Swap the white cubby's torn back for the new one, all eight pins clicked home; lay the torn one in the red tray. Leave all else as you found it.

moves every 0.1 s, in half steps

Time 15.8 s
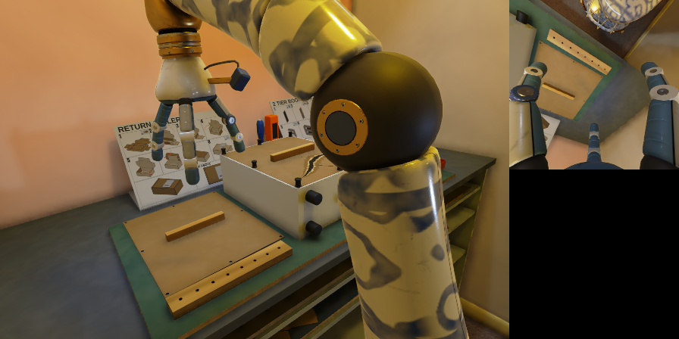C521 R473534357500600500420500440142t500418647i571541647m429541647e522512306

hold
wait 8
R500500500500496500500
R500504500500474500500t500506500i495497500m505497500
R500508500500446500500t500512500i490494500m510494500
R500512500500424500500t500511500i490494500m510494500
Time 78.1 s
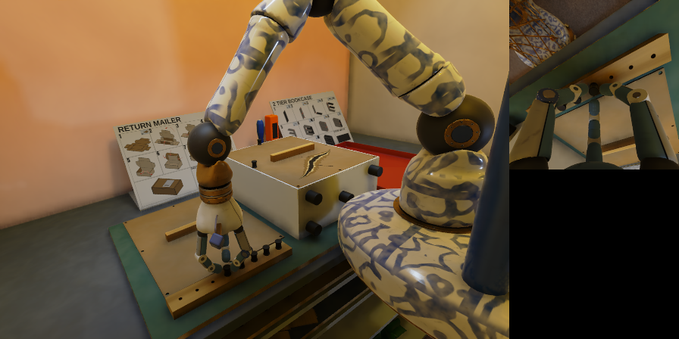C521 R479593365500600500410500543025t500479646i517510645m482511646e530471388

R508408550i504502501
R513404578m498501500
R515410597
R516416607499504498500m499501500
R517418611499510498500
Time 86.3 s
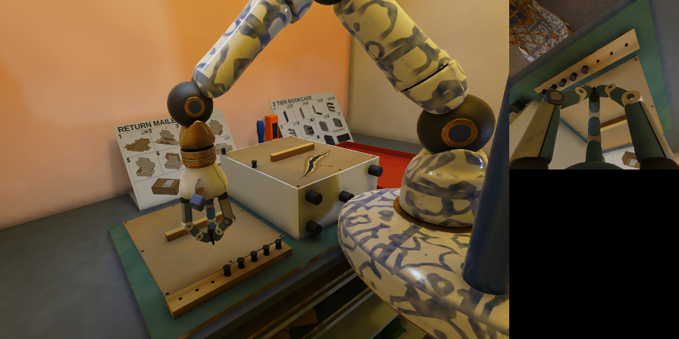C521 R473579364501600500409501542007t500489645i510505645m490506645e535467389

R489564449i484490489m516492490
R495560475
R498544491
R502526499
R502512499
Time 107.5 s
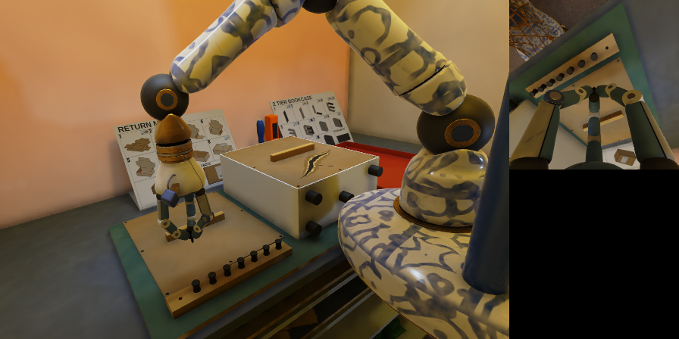C521 R463575361501600500410501543007t500489645i510505645m490506645e529472385

R467558423
R479560453
R491556479
R496542495
R500524500
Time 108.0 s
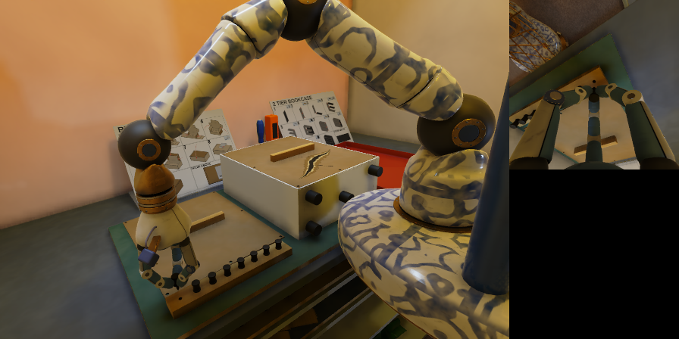C521 R458590349501600500410501543007t500489645i510505645m490506645e519481379

R500510500
R501504502
R501502502
hold
R500500500
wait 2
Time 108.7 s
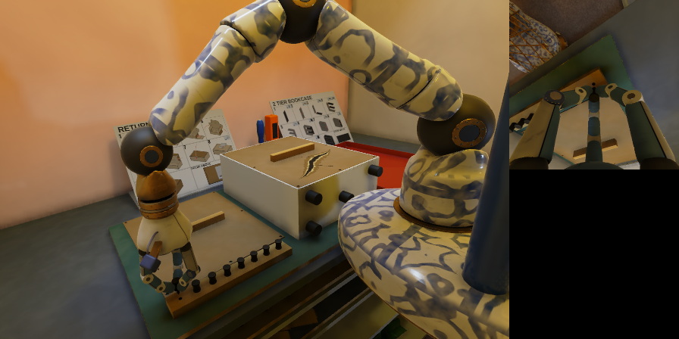C521 R458591349500600500410500543007t500489645i510505645m490506645e518482379

R501506502
R503514503
R501518502i484492490
R500516500
R500516500
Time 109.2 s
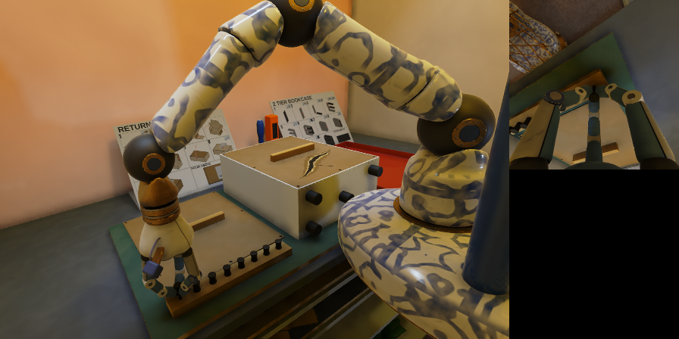C521 R458595350500600499410500543007t500489645i510506645m490506645e517484379

R501516502
R500514500
R500512500
hold
hold
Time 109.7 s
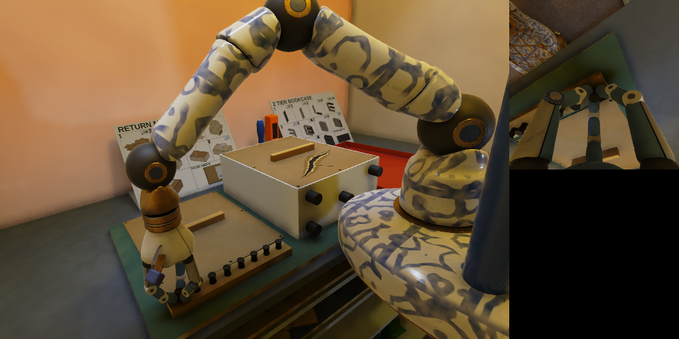C521 R458598350500600499410500543007t500489645i510506645m490506645e516485379

Rt500509495i488493493m512493493
R500500500t500503499i496498498m504498498
Rt500499500i501500500m499500500
R500498500t500499500i501501500m499501500
Rt500498500i501501500m499501500
R501494502t500498500i502501500m498501500
R501478502t500493500i505503500m495503500
R504458505t500488501i511506501m489506501
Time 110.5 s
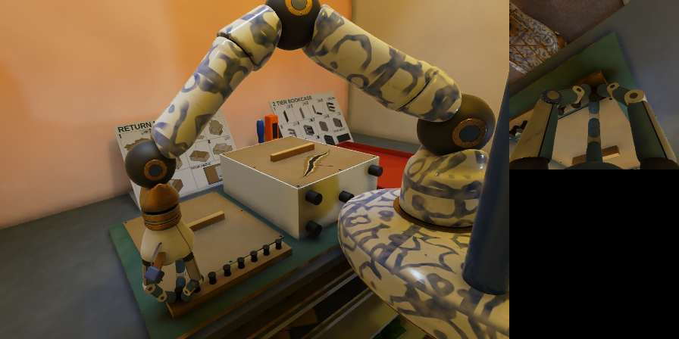C521 R458597350500600500410500543013t500485646i512507645m487507645e517484379

R512434521t500483501i515509501m485509501
R526418544t500486500i513507501
R542420569t500492500i508505501m492505501e561442543
R553432589
R559438599
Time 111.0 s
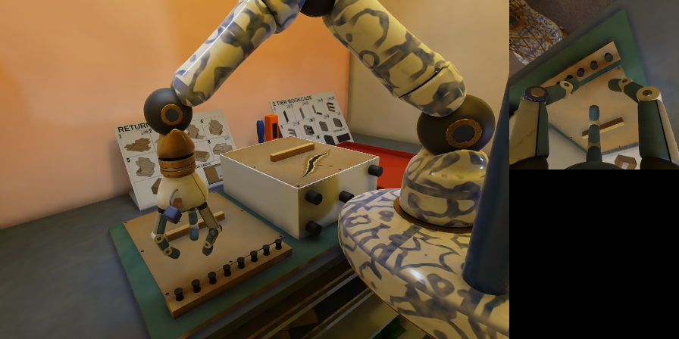C521 R466577363499600500410499543050t500467646i528516647m471517647e531470387

R560438601
R562438600i501500500
R560440601500502497500
R561444602500506497500
R563450604500512497500
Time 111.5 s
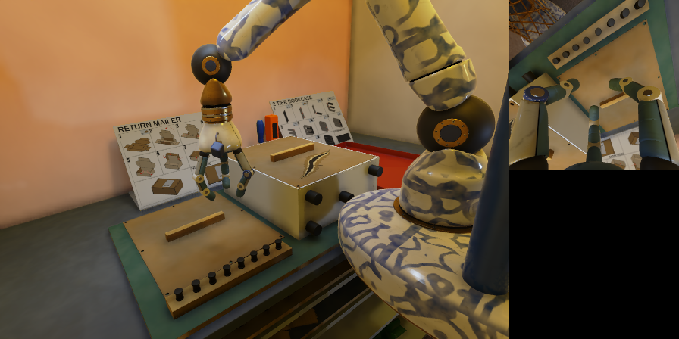C521 R481562389499600500410500544051t500466647i529517647m471517647e552458392

R565462610500516497500
R565474610500520497500
R566484611502522499500
R569492612502522499500
R569498612502522499500
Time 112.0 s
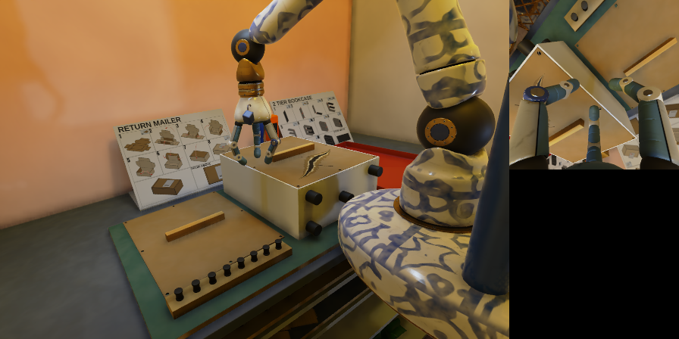C521 R499555418500600500419500559051t500466647i529517647m471517647e565454393

R566500611500522500500
R566500614500524500500
R566500611502522499500
R560500601502522499500
R555502592502522499500e513510538
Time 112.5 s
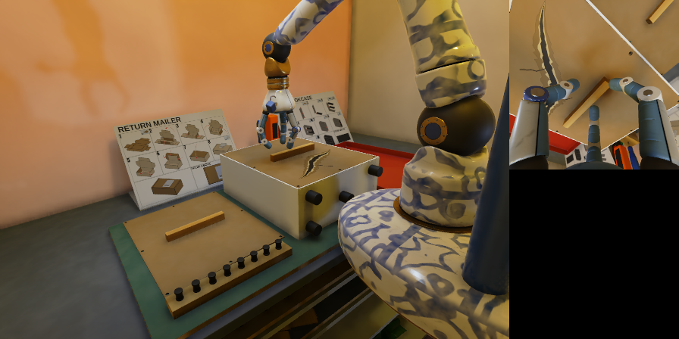C521 R516556447500600499433500574051t500466647i529517647m471517647e570455400

R546504574502520499500
R536508559502516499500
R521512535502510499500
R508514516
R503510503
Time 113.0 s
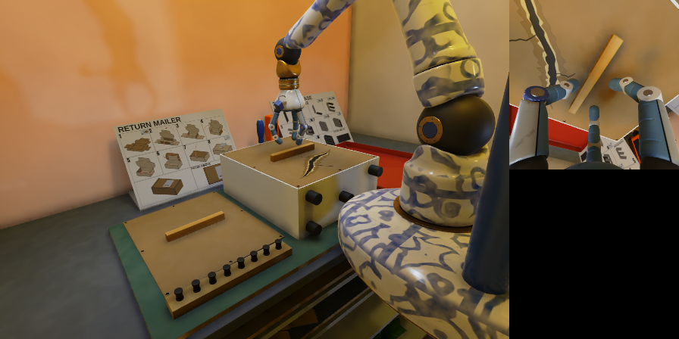C521 R523558461500600499443501582051t500466647i529517647m471517647e571457407

R500504500
R500502500
hold
hold
hold
R500510497t500505500i495497500m505497500
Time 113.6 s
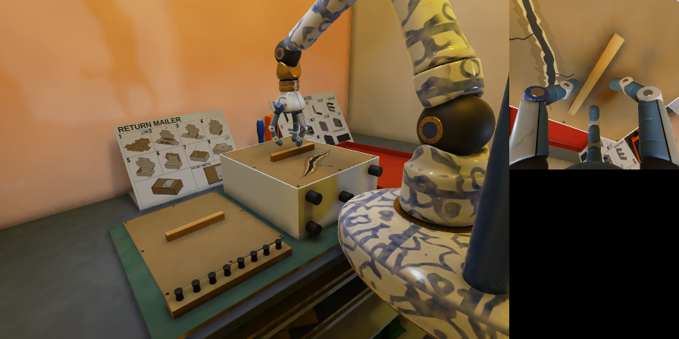C521 R523559461500600500442500582051t500466647i529517647m471517647e571457407

R500520497t500511500i490494500m510494500
R500526497t500512500i489494500m511494500
R502526499t500512500i489494500m511493500
R503522497t500512500i489494500m511493500
R502518499t500502499i497499498m503498498
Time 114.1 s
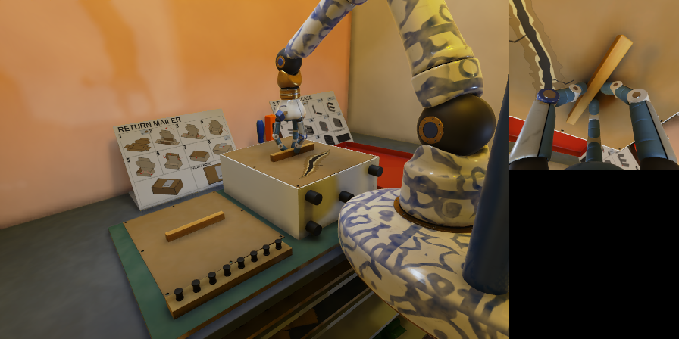C521 R524565460500600500442500582022t500480648i516510647m484510648e570459409

R500512500t500505496i495496495m506496495
R500510500t500506495i496495495m505495495
Rt500513496i491492496m509492496
Rt500513496i491492497m509492496
Rt500513496i491491497m509491496
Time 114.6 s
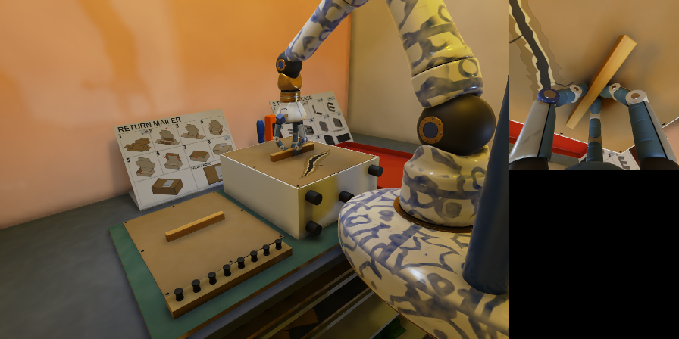C521 R524566460500600500442500582016t500481646i512509645m488509645e570459410

Rt500514494i491489495m509489494
hold
Rt500516493i491488493m510487493
R500498500t500517492i490487492
R500490500t500518492i489486492m511486492
R500472500t500519491i489485491m512485491
R505456503
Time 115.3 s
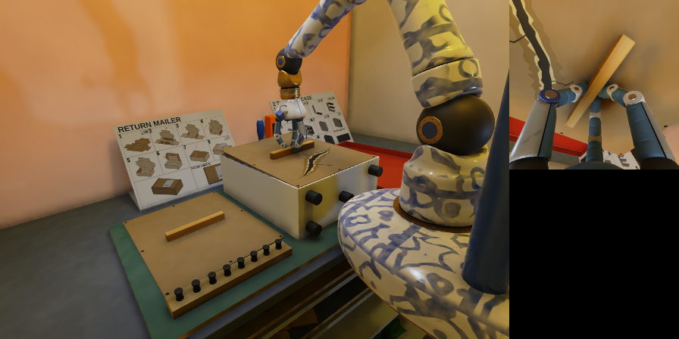C521 R524563460500600500442500582013t500480647i510508645m491508645e570458408

R524456516i484488488m517488488
R547464531500498500500t500521490i483488488m517488488
R572478549t500522489i484487488m515487488
R591490563500498500500t500523488i484487487m515486487
R603496571500498500500
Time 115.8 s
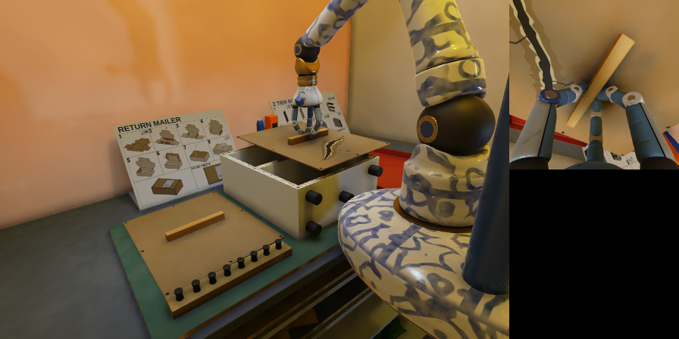C521 R541557472500600500441500581010t500481647i506508643m494508644e576457408

R607498573t500524487i483486486m517485485
R608498571500498500500
R608498571502496499500
R609498576
R608498574500498497500e543530545
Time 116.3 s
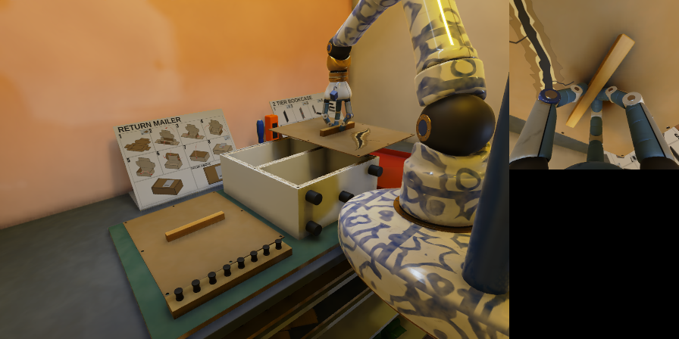C521 R569557491500600500439500580010t500481647i506508643m494508644e585461417

R606498571500498500500
R608498571500498500500
R603502571502498499500
R596512566
R576542551
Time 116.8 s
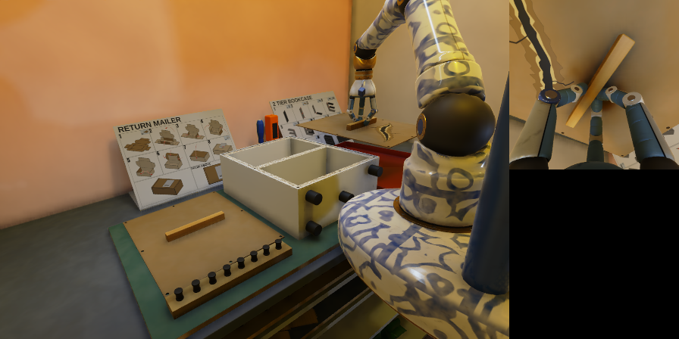C521 R596559509500600500438500579010t500481647i506508643m494508644e596473430

R551572533
R522592518
R507596505
R499586498
R496568498
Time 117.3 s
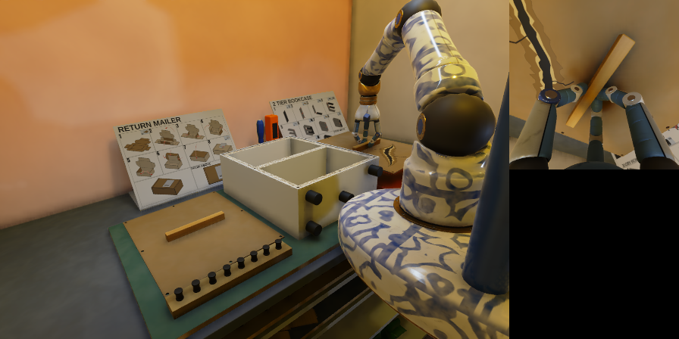C521 R601583513500600500438500579010t500481647i506508643m494508644e600484439

R497542500
R499522498
R499508498
R499502498
hold
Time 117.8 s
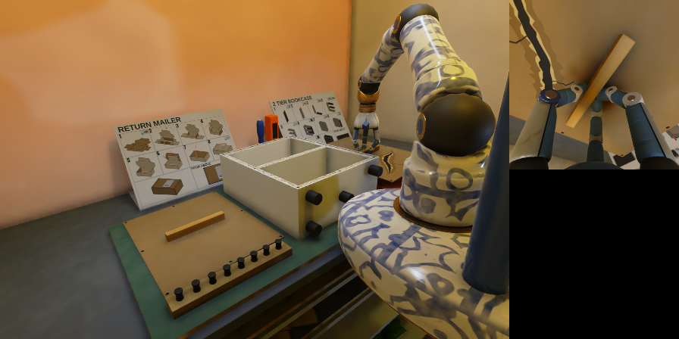C521 R601588513500600500438500579010t500481647i506508643m495508644e600487441

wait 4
R499496498
hold
hold
hold
R500508500
R502522499
R502536499
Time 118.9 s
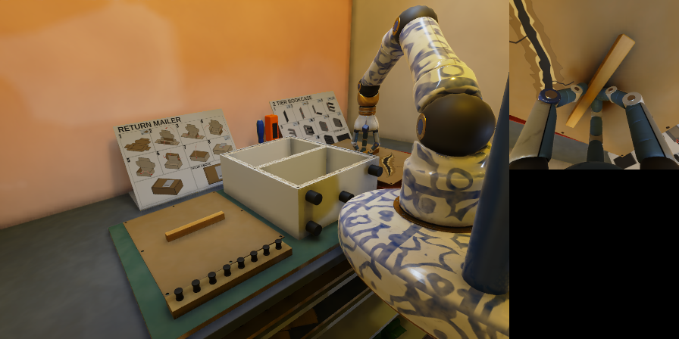C521 R601591513500600500438500579010t500481647i506508643m495508644e600487441

R502540499
R502534499
R502526499
R502516499
R500510500
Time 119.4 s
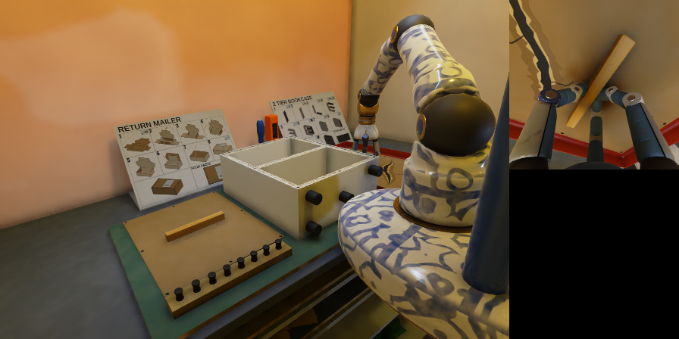C521 R601599512500600500438500579010t500481647i506508643m495508644e600492444

hold
hold
Rt500518492i487488490m513488490
R500494500t500506498i495496497m505496497
R500488500t500499500i501500500m499500500
R500476500i501501500m499501500
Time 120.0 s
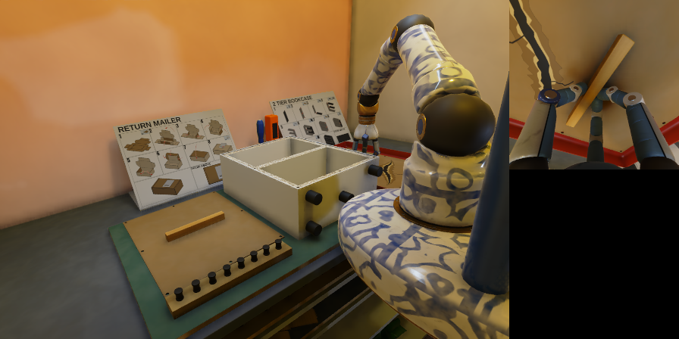C521 R601598512500600500438500579014t500479648i507510644m493510644e600492444

R499454498t500499499i501501499m499501499
R492434494t500499499i502501499m498501499
R473414480t500495500i508503501m492503501
R453398466t500490500i515505502m485505502
R435394453t500487500i518506503m481507503
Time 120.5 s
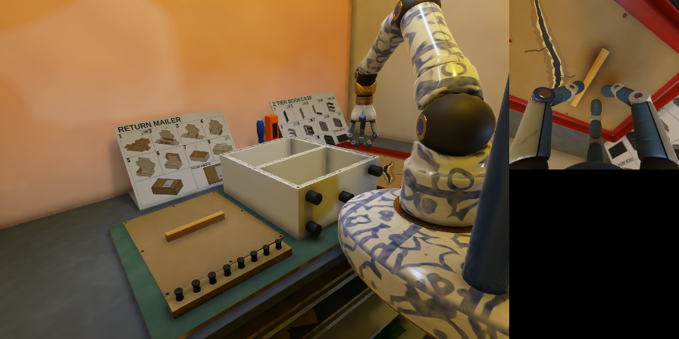C521 R594577508500600501438500579031t500472647i517513645m483513645e597480436

R421402446t500492500i514505502m485505502
R409416440t500496500
R401430434i504502500
R392450429
R388470427m499500500e466466450
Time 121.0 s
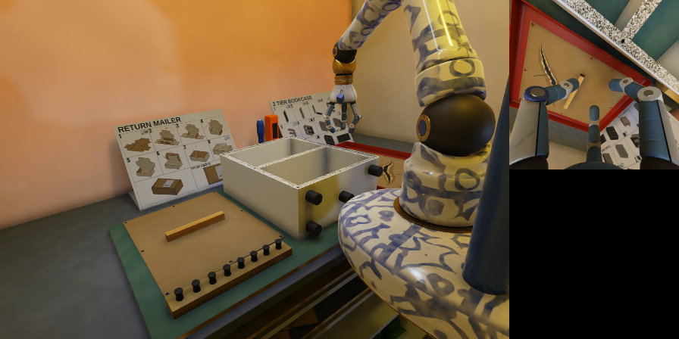C521 R569559491501600501438500579051t500466647i529517646m471517647e586463419

R385488427498502501500
R382496426
R382500426
R382502426
R383500428498502501500
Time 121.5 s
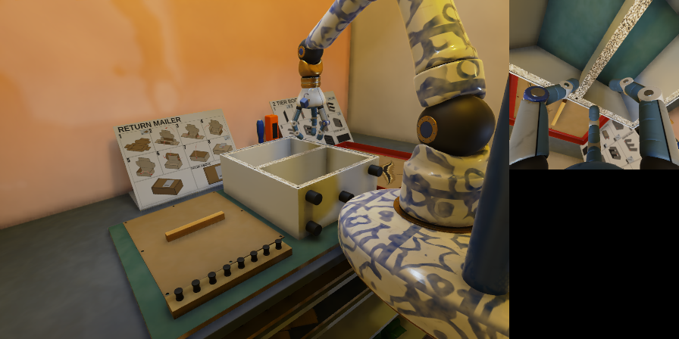C521 R538559471501600501439500579051t500466647i529517646m471517647e577458410

R386500428
R382500426
R382500426
R383500428498502501500
R383500428
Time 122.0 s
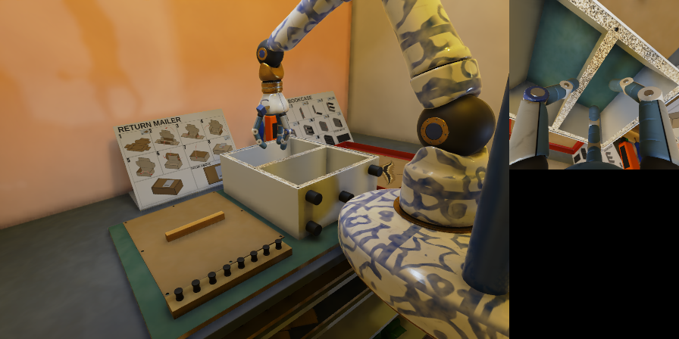C521 R508558452501600500440500580051t500466647i529517646m471517647e565459406

R385500427
R385500427
R382500426e440526503
R385504427501502502500e436532504
R387518430e428538500
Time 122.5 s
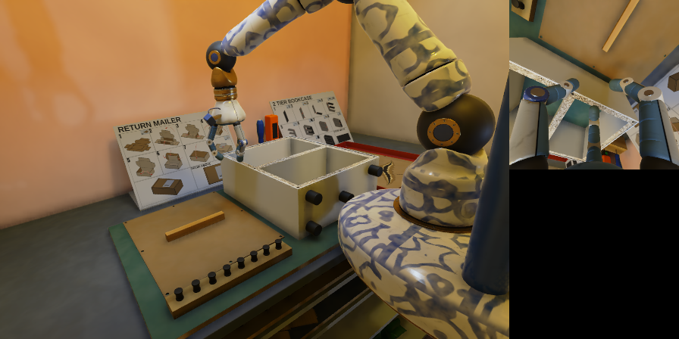C521 R477559432501600500441500581051t500466647i529517646m471517647e549465406

R390536433
R399562441
R412584451
R427598459
R446598469
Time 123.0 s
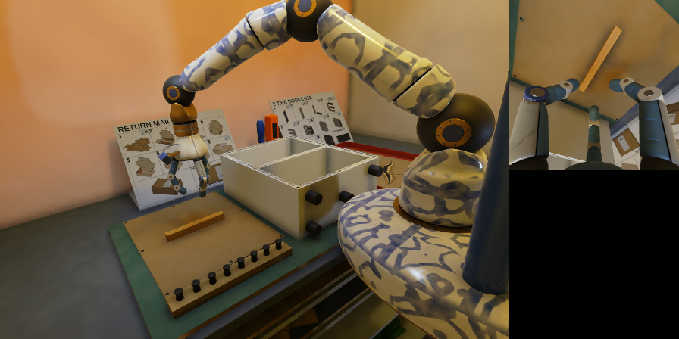C521 R454578418501600500441501581051t500466647i529517646m471517647e528481406

R466588481
R484576493
R496552501
R501528502
R501512502
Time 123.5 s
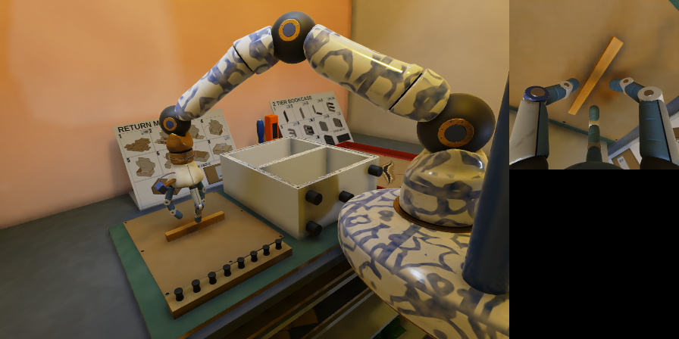C521 R450593416500600500441500581051t500466647i529517646m471517647e521490406

R501506502500502500500
hold
R500500500
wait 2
R503508500t500506500i496497501m505497500
R504518502500498500500t500512500i492494501m510494500
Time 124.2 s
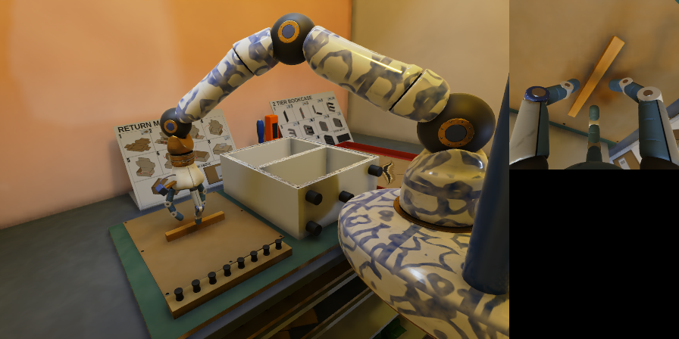C521 R451595417500600500442500581046t500469647i527516647m473516647e520491406

R504526502t500513500i490494500m510494500
R503526500t500513500i489493500m511494500
R502522499t500512500i489493500m511494500
R500516500t500502499i496498499m503498499
R500512500t500507495i494496495m506496495
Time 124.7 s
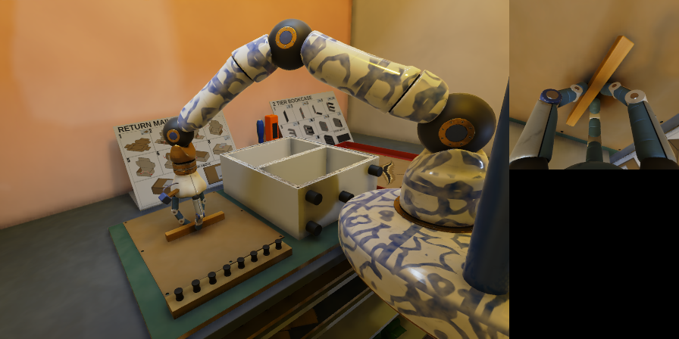C521 R451600416500600500441500581021t500480648i515510647m486510647e519493406

R500510500t500516491i487490490m513490490
Rt500523487i480486485m520486485
Ri483486487m517486487
Ri487486490m513485490
Rt500521489i490485491m510485491
R500500503500500500500m510484491
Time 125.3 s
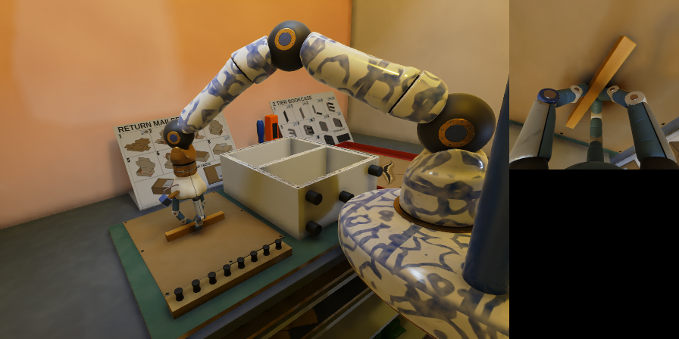C521 R451601416501600500441501581011t500482646i508509642m493509642e519494406

Ri491484491m509484491
R498492501
R497480500500500500500
R496458498i492484491m508483491
R496436495498500501500i485487488m515487488
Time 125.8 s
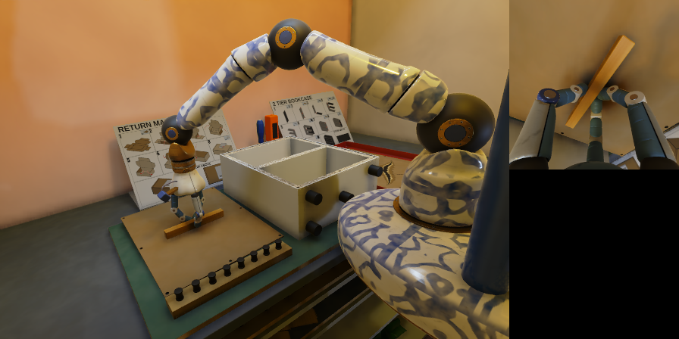C521 R451597416501600499441501581011t500481646i508508642m493508642e520493406

R493412495
R493394495
R489378493i487487489m513487489
R491372492499500498500
R502384499e522472495
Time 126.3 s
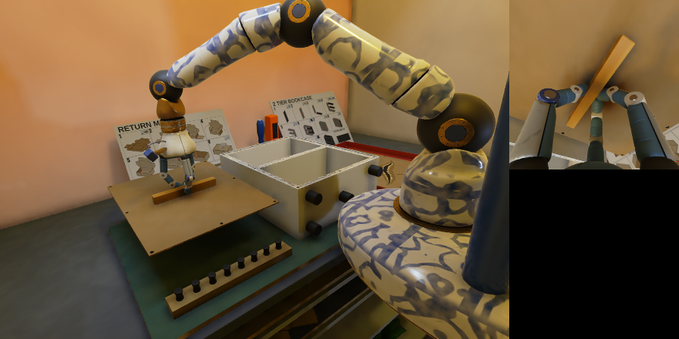C521 R449569415500600499441501581011t500482646i507509642m494509642e525482402

R517406512
R547438531
R575468547m512486489
R597488557
R609496566499502498500
